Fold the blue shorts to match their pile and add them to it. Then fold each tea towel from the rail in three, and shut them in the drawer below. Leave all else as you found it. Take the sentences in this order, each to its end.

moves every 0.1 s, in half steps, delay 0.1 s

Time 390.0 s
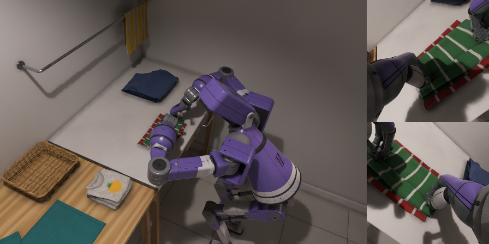C543 R508795561519598491407521529000t515554619i519558626m504550623r488550622e575745613 L485795519519598492582480446000t514450620i517439626m503445625r487449622e487744434

hold
Lm501509495
hold
hold
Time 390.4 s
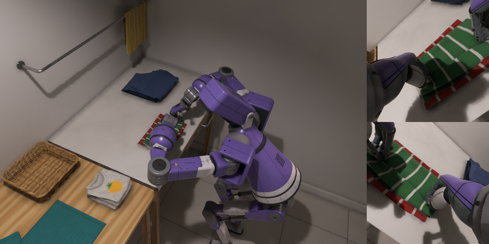C543 R508795561519598491407521529000t515554619i519558626m504550623r488550622e575745613 L485795519519598492582480446000t518449620i519438627m504446625r487449622e487744434

R500494500502500502500 L502494500
R500490500501500504500 L502490500501500504500i500526489
R500484500503500507500 L502484500503500507500
R498478502505500509500 L500478500505500509500
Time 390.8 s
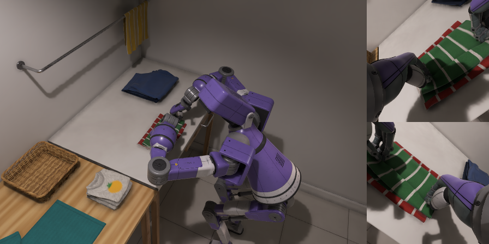C543 R508793561516598492406518529000t515554619i519558626m504550623r488550622e576745613 L485793519516598493582482446000t520448620i525439627m505450623r487449622e487744434

R498480502503500509500 L500480500503500509500t500478487
R498490500501500504500
hold
hold
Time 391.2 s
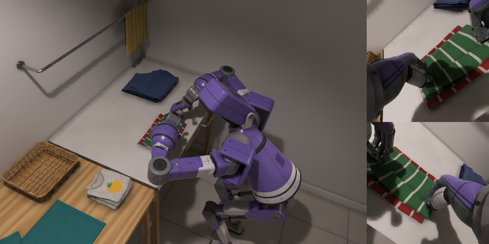C543 R508790561513599494405514529000t515554619i519558626m504550623r488550622e576744613 L485790519513599494583486446000t520448620i526439627m505452622r487449622e487742433

R500500500r500501500
hold
Rt504517489i501478490m500495498
Rt503510494i501483493m500497499
Rt501502498i502488496m500500501
Rt500494501i502494499m500502501
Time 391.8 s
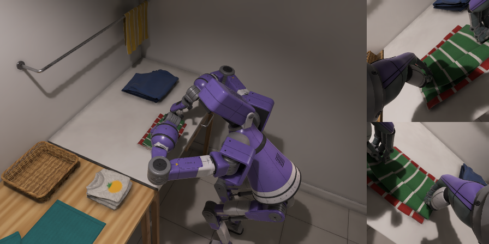C543 R508790561513599494405514529000t515552619i521557626m504550623r488551622e576744613 L485790519513599494583486446000t520448620i526439627m505452622r487449622e487742433

Rt499488503i501498501m499504502
Ri500499501
hold
Rt500493503i500497500m500498501
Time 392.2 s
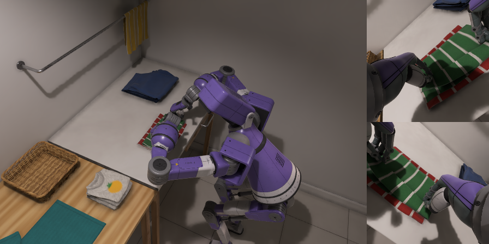C543 R508790561513599494405514529000t514542621i522555627m503554625r488551622e576744613 L485790519513599494583486446000t520448620i526439627m505452622r487449622e487742433

Rt500495502i499497499
Ri499497499
Rt500500501
Ri500499500
Rt500502501
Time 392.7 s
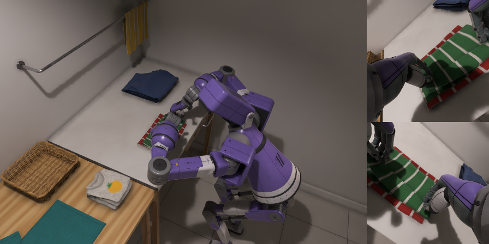C543 R508790561513599494405514529000t514537624i521552626m503551626r488551622e576744613 L485790519513599494583486446000t520448620i526439627m505452622r487449622e487742433

Rt501503500i500499500
Rt501504500i500498499
hold
Rt502513495i499491496m501495497
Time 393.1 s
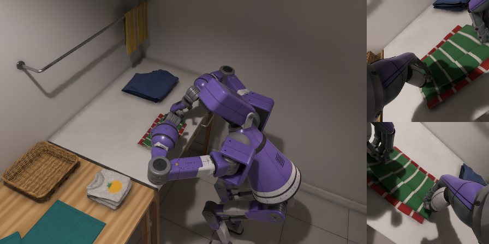C543 R508790561513599494405514529000t515540624i521551626m503551626r488551622e576744613 L485790519513599494583486446000t520448620i526439627m505452622r487449622e487742433

Rt503525488i498484493m501492496
Rt504526487i498483492m501492496
R498500500498500498500t504521490i498485493m501495497
R496498501497500493500t502508496i500494497m500501499r500503500
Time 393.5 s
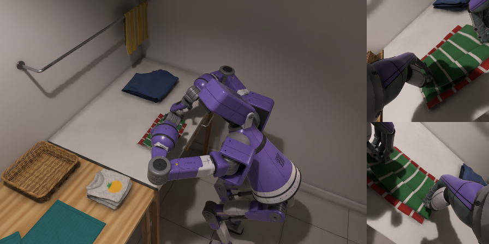C543 R508790561513599493405514529000t514545622i521551625m504548624r488551622e576744613 L485790519513599494583486446000t520448620i526439627m505452622r487449622e487742433

R493498503495500491500t500494500i499506500m500507500r500506500
R493496503495500491500t500486502i498513502m499511502r500508499
R493498503496500489500t500489502i500508501m500507501r500505500
R491498503496500489500t500489502i500509501m500508501r500507500
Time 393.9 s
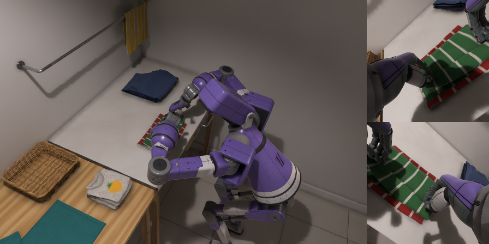C543 R507790561518598491406520529000t514540622i522556625m504555625r488557621e575743613 L485790519513599494583486446000t520448620i526439627m505452622r487449622e487742433

R491498503496500489500i499505500
R493498503495500491500t500493500i499506499m500507500r500507500
R493498505495500491500t500497500i500503499m500504500r500504500
R493498505496500489500t501495500i500505500m500506500r500506500
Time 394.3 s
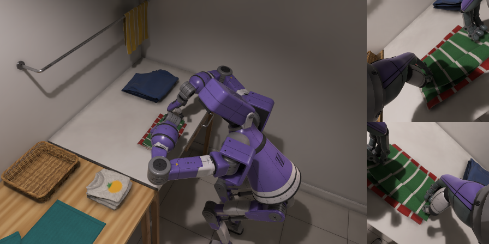C543 R505789562526596487409529528022t514528624i521565626m504565625r488565622e572743611 L485790519513599494583486446000t520448620i526439627m505452622r487449622e487742433

R496500501496500489500m500504500r500504500
R498506500494500487500i499503500r500503500
R500510500494500487500m500501500
R502512500494500485500m500501500r500501500
